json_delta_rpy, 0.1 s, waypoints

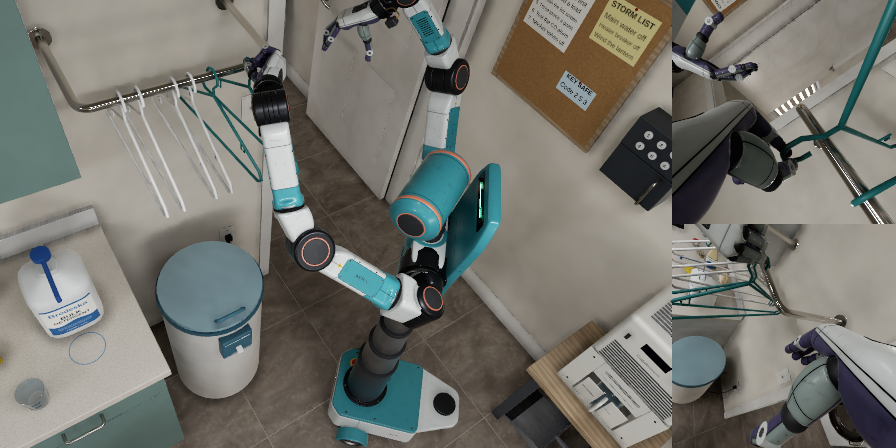R 362 -270 1659, 0 0 -100, 100 0 0, 93, tips 15 -10 122, 21 103 119, 4 105 123, -13 105 119, -28 101 98. L 568 -117 1673, 83 -54 -14, 55 84 2, 0, tips 15 -39 122, 17 -56 121, 6 -37 87, -9 -31 78, -18 -32 70. Camera 264 890 2439, 1 -61 -79, -97 -20 14

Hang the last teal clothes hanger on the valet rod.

{"right": {"position": {"x": 0.1, "y": -0.3, "z": 0.6}}, "left": {"position": {"x": 0.5, "y": -0.3, "z": 0.6}, "rotation": {"roll": 0.3, "pitch": 0.5, "yaw": -0.3}, "grip": 0.01, "thumb": {"thumb_x": -0.2, "thumb_y": -1.0, "thumb_z": -0.3}, "index": {"index_x": 0.5, "index_y": -0.3, "index_z": -0.1}, "middle": {"middle_x": 0.1, "middle_y": 0.1, "middle_z": -0.1}, "ring": {"ring_x": -0.1, "ring_y": 0.2, "ring_z": -0.5}, "little": {"little_x": 0.3, "little_y": -0.3, "little_z": 0.7}}}
